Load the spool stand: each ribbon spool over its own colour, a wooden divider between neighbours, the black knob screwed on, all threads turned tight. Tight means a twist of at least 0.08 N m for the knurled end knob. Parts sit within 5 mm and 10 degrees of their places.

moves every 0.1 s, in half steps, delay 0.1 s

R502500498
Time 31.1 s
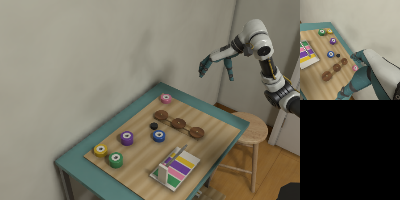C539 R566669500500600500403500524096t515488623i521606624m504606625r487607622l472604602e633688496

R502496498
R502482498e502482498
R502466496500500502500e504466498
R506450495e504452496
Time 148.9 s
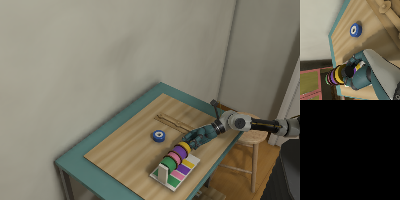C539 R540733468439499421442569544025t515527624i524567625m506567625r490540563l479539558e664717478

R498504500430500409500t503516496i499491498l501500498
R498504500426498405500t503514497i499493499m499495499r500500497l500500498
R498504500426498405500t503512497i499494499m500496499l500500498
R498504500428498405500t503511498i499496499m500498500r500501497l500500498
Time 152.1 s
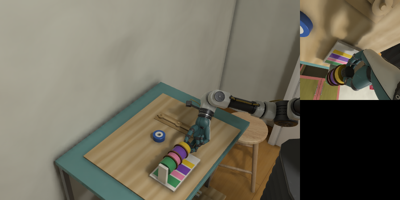C539 R540733468438500422532591475026t514525624i523566625m506567625r490540558l479540553e641710492

R500502498451498437500t501505500i500499500m501499500r500500501
R500502498479498474500t501499500i500501500m501500500l500499501
R500502498519500526500t501497500i500503500m500502500
R500502498551500567500t501497500m500503500
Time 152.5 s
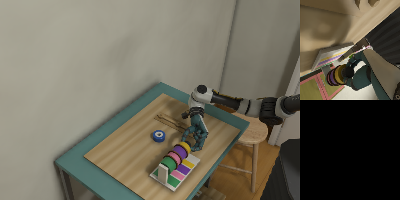C539 R540733468439500421566555449028t513525624i524567625m507568625r490541558l478540553e628707491

R502502496569500587500m500502500
R502500496572500593500
R500500496572500593500
R500500498572502593500
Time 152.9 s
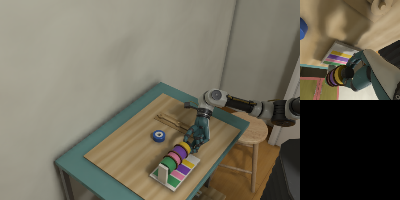C539 R540733468439500421524596482033t515522624i524569625m507570625r490541559l478540553e643711491

R498500498572502595500m500501500
R500500498572500593500
R500502498565502586500i500501500r500500502l501500502
R500502498558502574500i500502500m500501500r500500504l501499503
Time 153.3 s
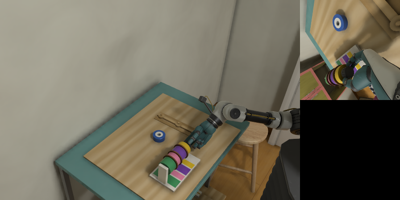C539 R540733468439500420459586531034t515522624i524570625m507571625r490541559l478540553e660715483

R498506498551502565500t500505500i500497500m500496500r500500507l501499506
R498504498532502541500t501509498i500496499m500496499r500500505l500500504
R498504500512502517500t500504500i500497500m500496500r500500503l500500503
Rt501508498i499496499m500497499r500500499l500501500
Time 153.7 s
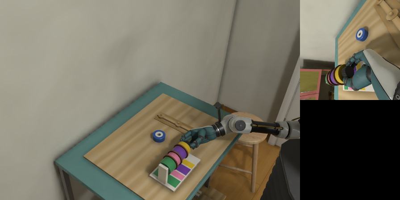C539 R540733468439500421429544555028t515526624i524568625m507569625r490540565l479539559e666718475

Rt502517496i499491498m499493498r500500497l501500498
R500502498500500500500t502524493i499489497m499491496
Rt502521494i499491498m500492497r500500497l501500497
Rt502519495i499490498r500500497
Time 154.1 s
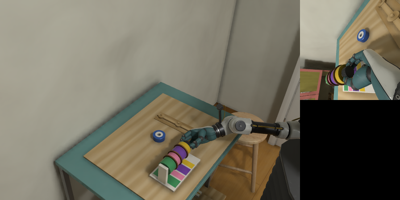C539 R540733468439500421429543555025t515527624i524567625m506567624r490540563l479539557e666718475

R498504500498500496500t501515496i499492498m500494498l500500498
R498504500481500476500t501513497i499493499m500495499r500500497l500500498
R498502498465500453500t501511497i499495498m500497499l500501498
R498502498454500441500t501508498i499496499m500498499r500501497l500501498
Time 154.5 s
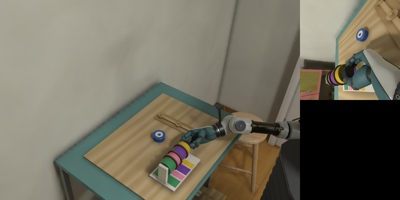C539 R540733468439500421432550553025t514527624i524567625m506567625r490540560l479539555e666718476

R498504498444500427500t501506499i499497500m500498500l500501498
R498504498435500416500i499496500
R498504500428500409500t501508498i499496499r499501499l500501499
R498504498426498405500t501507499i500497499
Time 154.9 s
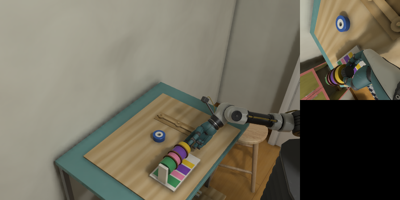C539 R540733468438500421468592524027t514525624i524567626m506567625r490541557l478540552e658715484

R498504498426498405500t501506499i500499499m500500499r500501500
R498502498428498405500t502505499m500501500r500501501l501500501
R498502498428498407500r500500502l501499502
R498502498428498411500
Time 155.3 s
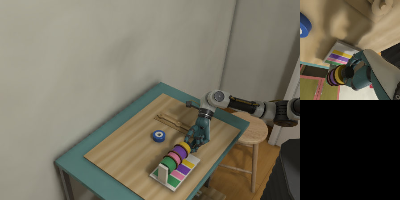C539 R540733468438500422541585468027t513525624i524567625m506568625r490542557l479541552e636709492

R500502498452498441500t501502500i500499500m500499500r500500499l500500499
R500502498484498480500t500499500i500501500m500500499
R500504498523500530500t500496500i500503500m500502499
R500502498553500569500t500496500m500503500
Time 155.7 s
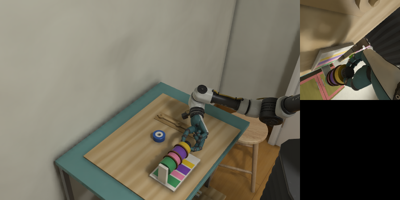C539 R540733468439500421565556449028t513524624i524567625m506568625r490542557l478541552e628707491

R500500496567500587500
R500500496572500591500t501499500i500502500m500502500r500500502l500500502
R500500498572500593500m500501500l500499504
R500500498572500593500t502501500m500501500r500499506l500499503
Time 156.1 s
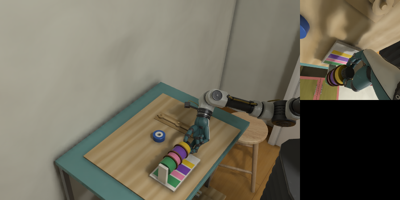C539 R539733468439500421521596484035t513520624i524571625m506571625r490542558l478541552e644711491

R500502498572502593500r500499504l501498503
R500502496572502593500r500500504l501499503
R500502496563502584500i500501500r500500502
R500504498558502574500r500500502l500500502
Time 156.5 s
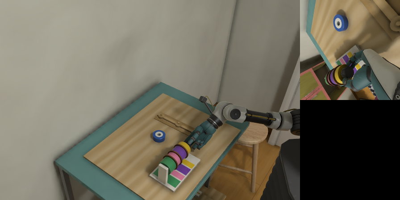C539 R540733468439500421458585532035t515521624i524572625m506572625r490541563l479539557e660716482

R498506500549502561500t500505500i500496500m500496500r500499502l500500502
R498504500530502539500i500496500
R498504500507502509500i500496500
R500504498481500476500t500503499i500501500m499500500
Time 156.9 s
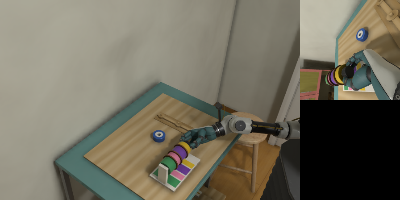C539 R540733468439500421429544555030t515524625i524569625m506569625r490540566l479539559e666718475

R498504496463500454500t501511497i499498499m500497499r500501498l500501498
R498504498454500441500t501514496i499495498m500495498r500500497l501500497
R498502498442500426500t501515496i499493499m500494498r500500497l501501497
R498504500433500413500t502518495i499492498m500493497r500500497l501501497
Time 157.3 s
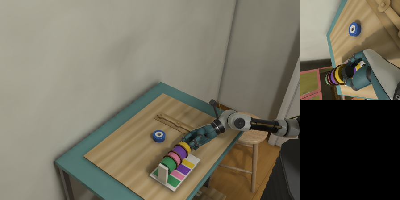C539 R540733468438500421445571543027t515526624i523568624m506568624r490541564l479539558e663717478

R498506500428498405500t502520494i499491498m500491497r500500497
R498506500428498405500t502521494r500500497l500500498
R498504500426498403500t502520494m499493498r500500497l500500498
R500504500426498403500t502519495i499494499m499494498l500500498
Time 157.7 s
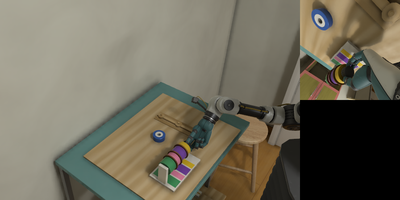C539 R539733468438499421502600498025t515526624i523567624m506567624r490540560l479540555e649712490

R500504500426498405500t503518495i499495499m500495498r500501497l500501498
R500504498431498413500t502513497i500497499m500496499r500501499
R500502498456498442500t501504499i500499499m500499499r500500501l500500501
R500502498488498483500t501499500i500501500m500501500
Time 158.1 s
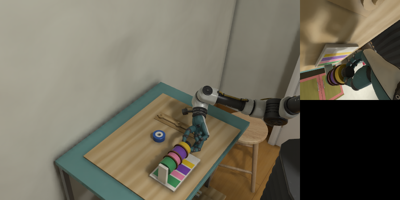C539 R539733468438500422559565453026t513526624i523567625m506567624r491541557l479541552e631708492

R502504498528500533500t501497500i500503500m500502500
R502504498556500571500t501497500m500502500
R502502498570500589500i500501500
R502498496572498593500
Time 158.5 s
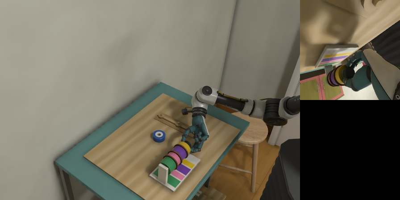C539 R539733468438501421549578462032t515522624i524570624m506570624r491541559l478541553e635709492

R502498496572500595500t499501500
R500500496572500595500
R498502498572500595500t501500500i500501500m500501500r500500502l500500502
R498500498572502593500
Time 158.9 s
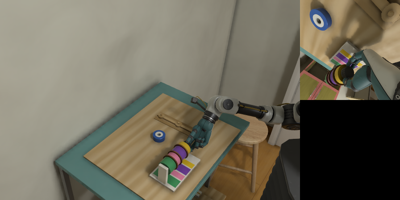C539 R540733468439500421487599509033t514522624i524569624m506570624r491541559l478541554e653713488

R500502498565502582500l501499502
R500502498558502572500i500501501m500501501r499500503l501499503
R498504498547502561500t500504500i500498501m500497501r499500505l500499504
R498504498528502535500i500497501
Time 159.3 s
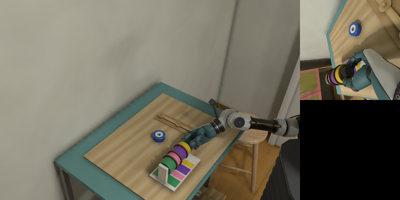C539 R540733468439500421434555551034t515522624i524571625m506572625r490540563l479539557e666718476

R500504500505502506500t500501500i500499500m500499500
R500504498479500474500t501508499i500496499m500497499r501500500l501500500
R498504498461500452500t501514497i499494498m500495498r500500497l501500497
R498502498453500439500t501515496i499493498m500494497
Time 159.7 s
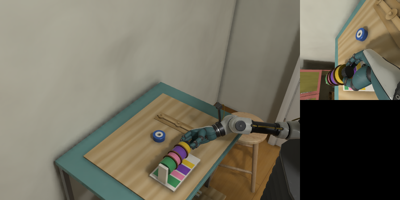C539 R540733468439500421432552552029t515525624i524568625m506569625r490540566l478539559e666718476

R498502498442500424500m500495498r500500497
R498504500433500413500t502517495i499491498m500493498r500500497l501501498
R498506500428500405500t502518495i499490498l501501498
R498506500426498405500r500500497l500500498
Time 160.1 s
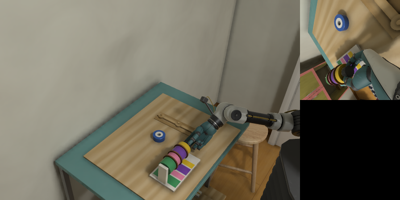C539 R540732467438499421471593522026t515526624i524567625m506566624r490540562l479540556e657715484

R498504500426498403500i499493498l500500498
R498504500428498405500t503517496i499494499m500496499r500501497l500500498
R498504500428498405500t503514497i499496499m500497499l500501498
R500504498433498413500t503510498i500497499m500498499r500500499
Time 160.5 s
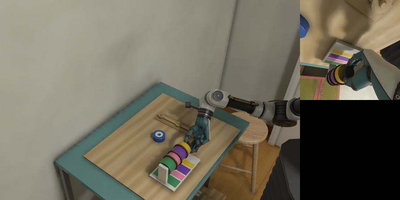C539 R539733468438500422536589471026t513525624i524566625m506566624r490540559l479540553e640710492

R500502498458498448500t501503500i500499500m500499500r500499501l500500501
R500502498491498489500t500499500i500501500m500501500
R500504498530500537500t501497500i500503500m500503500
R500504498558500572500t501497500i500503500
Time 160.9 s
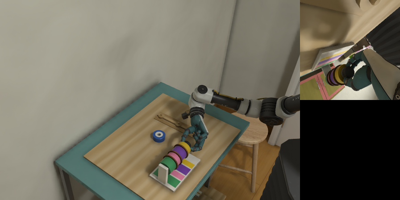C539 R539733468438500421565557449028t513524624i524567625m506567625r490540558l478540553e629708491

R502502498570500591500
R502500498572500593500
R500500498572500593500t501500500i500502500m500502500r500500503l501499502
R498500496572500593500
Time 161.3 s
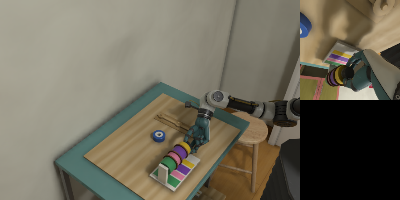C539 R539733468439500421509599493034t514521624i524570625m506570625r490540559l478540554e649712490

R498500496572500591500r500500503l500499503
R500502496572502591500i500501500r500501503l500500503
R500502498563502580500m500501500r500501503
R500504500554502571500r500500502l500500502
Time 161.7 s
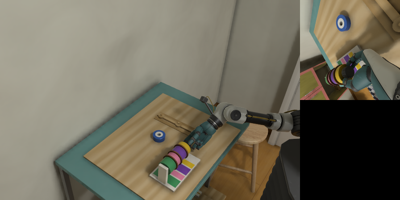C539 R539733467439500421449577539035t514521624i524572625m506571625r490540563l479539557e663717478

R498506500544502558500t501505500i500495500m501496500r500500502l500500502
R500506498526502534500
R500504498509502513500
Rt500505499
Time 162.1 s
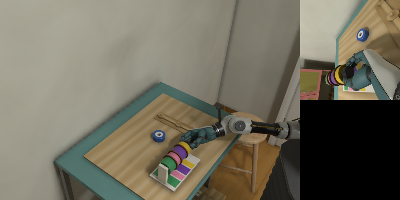C539 R539733468439500421429544555029t515524624i524569625m507569625r490540565l478539559e666718475

Rt501512497i499494498m499496498r500500498l501500497
Rt501518495i499491497m499493497r500500497
Rt501516496
R498502500493500491500t501517496i499491498m500492498r500500497l501500498
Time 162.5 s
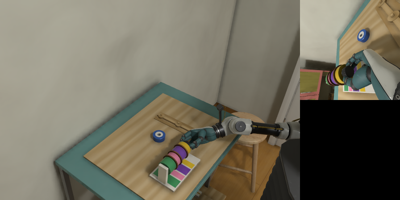C539 R539733467438499421429542556026t515527624i524567625m506568624r491541563l479539557e666718475

R498502500477498468500l501500498
R498502498460498448500m500493498r499500497l500500498
R498504498451500437500t501513496i498493498m500494498r499500497l500500498
R498504498442500424500t501511497i499494499m500496499l500500498
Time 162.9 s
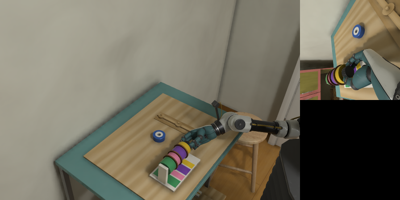C539 R539733468439500421439564547026t515527624i524567625m506568625r490540561l479539555e664717477

R498504498433500413500t500510498i499495499r500501497l500501498
R498504498428500405500l500501498
R498504498426498405500i499496499m500497499
R500504498426498405500t501510497i499497499m500498499r500501499l500501499
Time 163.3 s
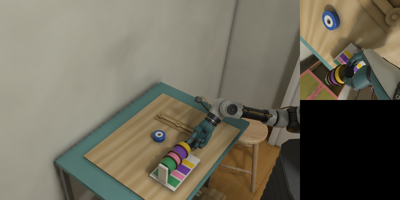C539 R539733468438500422489599508027t514525624i524567625m506567625r490541557l479540552e653713487

R500502498426498405500t502509498
R498502498426498405500i499498500m500499500r500501499l500501499
R498502498435498418500t501506499i500499500
R500502498463498452500t500501500i500499500m500499500l500499500
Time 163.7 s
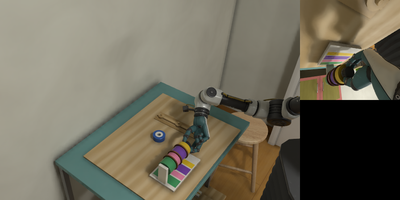C539 R539733468438500421552575459027t514525624i524567625m506568625r490542556l478541551e634709492

R500502496495500494500t500498500i500501499m500501499r500499501l500499501
R500502498533500543500t501496500i500503500m500503500
R500502498560500576500i500503500m500503500
R502502498572500591500
